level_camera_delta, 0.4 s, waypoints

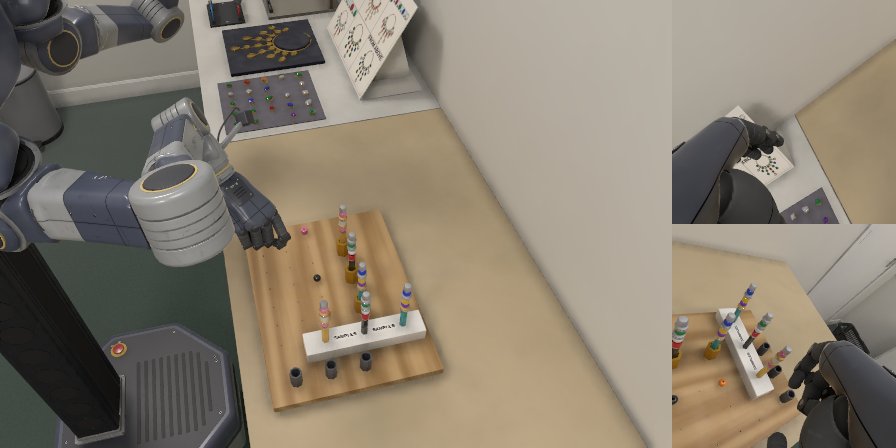R -137 740 632, 5 100 2, 78 -3 -63, 28, tips 16 17 107, 16 77 108, 6 44 74, -10 40 66, -21 39 60. L -157 557 1147, 0 100 0, -97 0 -23, 96, tips 15 12 123, 21 -106 124, 4 -106 125, -13 -107 122, -28 -104 102. Base. Camera 974, -1 74 67, 100 1 0

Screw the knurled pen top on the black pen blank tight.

R491495498500495500499t499500500i500500500m500500500r500500500l499500500 L501500501 B500500500
